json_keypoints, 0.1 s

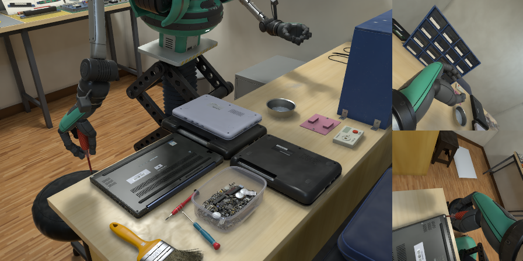R 128 -630 92, 13 15 -98, -83 -53 -19, 10, tips 16 32 124, 25 58 126, 7 56 125, -10 43 56, -22 42 51. L 363 211 207, 37 -93 -2, -93 -36 -3, 42, tips 15 -18 124, 23 -75 126, 6 -75 125, -10 -40 66, -21 -39 60. Base. Camera 765 -1092 584, -47 72 -51, 84 54 -2
{"right": {"points": [113.1, -647.6, 210.2, 140.4, -622.1, 95.2, 115.9, -637.8, 89.7], "thumb": [16.3, 32.4, 124.2], "index": [24.6, 58.1, 125.6], "middle": [6.5, 56.0, 124.9], "ring": [-9.8, 43.5, 55.8], "little": [-21.6, 42.3, 50.5]}, "left": {"points": [319.2, 322.9, 209.3, 334.3, 199.9, 205.8, 391.8, 222.5, 207.8], "thumb": [14.5, -18.1, 124.5], "index": [23.2, -74.8, 125.6], "middle": [5.9, -74.9, 125.4], "ring": [-10.2, -40.4, 66.1], "little": [-21.4, -38.8, 59.6]}, "base": [0.0, 0.0, 0.000]}

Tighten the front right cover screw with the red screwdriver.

{"right": {"points": [113.4, -647.4, 206.8, 136.9, -624.3, 91.0, 119.9, -635.2, 87.2], "thumb": [18.5, 49.1, 118.9], "index": [22.3, 48.8, 122.3], "middle": [6.4, 53.0, 123.8], "ring": [-9.9, 43.6, 55.7], "little": [-21.2, 42.4, 50.5]}, "left": {"points": [319.4, 322.9, 209.2, 334.3, 200.0, 205.7, 392.1, 222.6, 207.7], "thumb": [14.6, -18.2, 124.5], "index": [23.2, -74.9, 125.5], "middle": [5.9, -75.0, 125.4], "ring": [-10.2, -40.5, 65.6], "little": [-21.1, -38.8, 59.6]}}
